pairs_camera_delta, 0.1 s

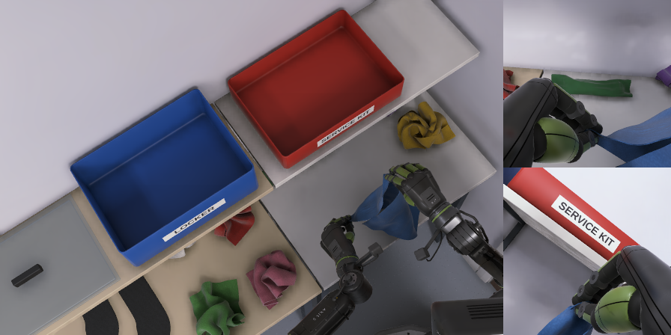R 337 23 1706, -45 -36 82, -44 -71 -55, 0, tips 14 42 124, 22 49 125, 5 51 127, -13 47 122, -28 49 109. L 254 146 1867, 41 -33 85, 78 61 -14, 0, tips 15 -46 123, 24 -54 127, 5 -48 125, -13 -47 122, -27 -49 109. Base. Camera 1932, -10 -37 -92

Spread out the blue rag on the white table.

R: position x=+6 y=+0 z=+8 rotation rx=-1.4 ry=+0.7 rz=-0.2 thumb thumb_x=+4 thumb_y=+29 thumb_z=-15 index index_x=-3 index_y=-15 index_z=-7 middle middle_x=+0 middle_y=-11 middle_z=-6 ring ring_x=+0 ring_y=+0 ring_z=+0 little little_x=+0 little_y=+0 little_z=+0 | L: position x=-18 y=+5 z=-16 rotation rx=-0.8 ry=-5.2 rz=+5.4 thumb thumb_x=+3 thumb_y=-25 thumb_z=-13 index index_x=-5 index_y=+19 index_z=-8 middle middle_x=+0 middle_y=+8 middle_z=-4 ring ring_x=+0 ring_y=+0 ring_z=+0 little little_x=+0 little_y=+0 little_z=+0 | base forward=+0 left=+0 turn_left=+0.0
